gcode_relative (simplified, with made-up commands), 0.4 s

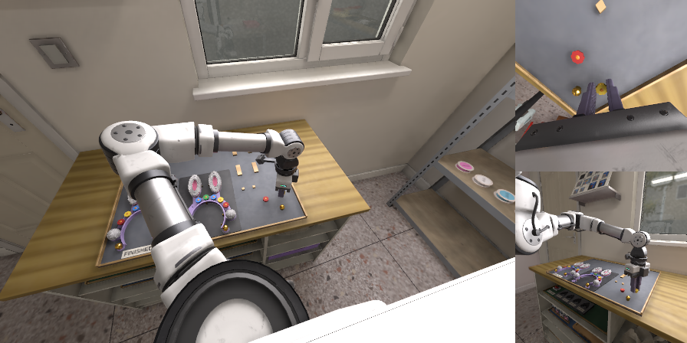R 597 -207 40, 0 0 -100, 91 -41 0, 20. Base. Camera 245 -21 596, 63 -17 -75, -26 -96 0

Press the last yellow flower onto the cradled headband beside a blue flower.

G91 G1 X7.7 Y61.6 Z27.4 A-0.1 B-0.2 C1.2 S0.0
